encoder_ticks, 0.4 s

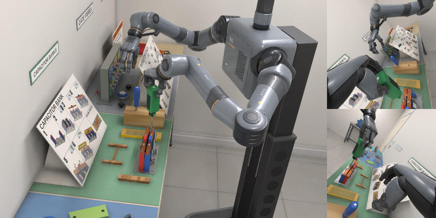R joints 4 55 10 124 88 -76 -25, 501 -266 301, 11 18 -98, 56 80 21, 59, tips 17 9 124, 27 84 125, 6 84 125, -13 40 66. L joints 50 60 -48 135 72 -54 11, 451 -16 316, 5 -17 -98, -33 93 -18, 36, tips 16 -20 124, 26 -72 125, 6 -73 125, -13 -42 56. Torso joints 804. Base. Camera 799 1282 1056, -25 -82 -52, -97 25 6
2099,2676,2163,3461,3053,1188,1767,59,17,9,124,27,84,125,6,84,125,-13,40,66,2616,2730,1498,3584,2873,1434,2171,36,16,-20,124,26,-72,125,6,-73,125,-13,-42,56,804,0,0,2048

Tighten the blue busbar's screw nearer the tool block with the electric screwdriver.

2098,2675,2163,3461,3053,1188,1767,59,17,8,123,27,85,125,6,84,125,-13,40,66,2631,2720,1487,3579,2868,1414,2180,21,22,-64,105,24,-48,118,6,-50,115,-13,-42,56,804,0,0,2048
